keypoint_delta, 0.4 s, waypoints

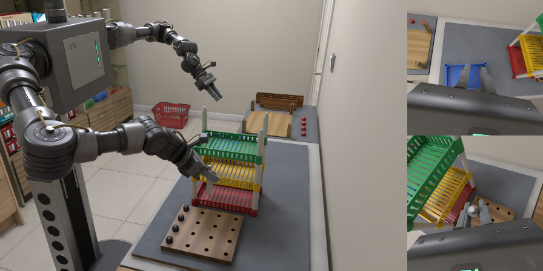R 25 548 813, 67 71 24, 35 0 -94, 18. L 65 489 1388, 63 71 -33, -47 1 -88, 24. Base. Camera 781, 0 45 90, 100 1 0

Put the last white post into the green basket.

R470422579491499509485499546 L500500500 B500500500
